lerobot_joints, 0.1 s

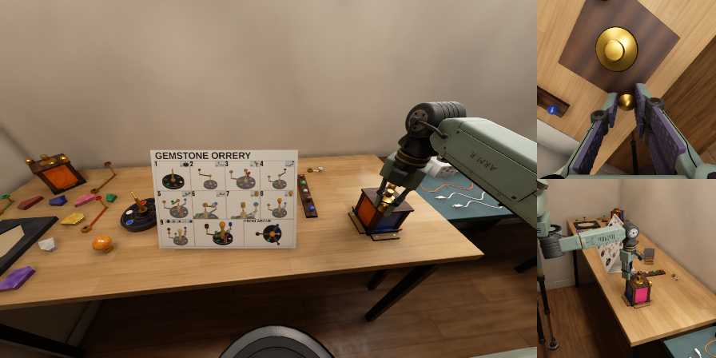R joints 87 112 -81 96 -67 97 57, 633 -287 140, 0 0 -100, -70 -71 0, 22. Torso joints 594. Base. Camera 242 9 516, 78 8 -62, 10 -99 0
{"j1.pos": 87.1, "j2.pos": 111.7, "j3.pos": -80.5, "j4.pos": 96.0, "j5.pos": -67.2, "j6.pos": 96.5, "j7.pos": 56.6, "grip.pos": 18, "t1.pos": 594.0, "forward.pos": 0.0, "left.pos": 0.0, "turn_left.pos": 0.0}

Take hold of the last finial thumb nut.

{"j1.pos": 87.1, "j2.pos": 112.1, "j3.pos": -80.9, "j4.pos": 96.2, "j5.pos": -67.2, "j6.pos": 96.2, "j7.pos": 85.2, "grip.pos": 16, "t1.pos": 593.4, "forward.pos": 0.0, "left.pos": 0.2, "turn_left.pos": 0.0}
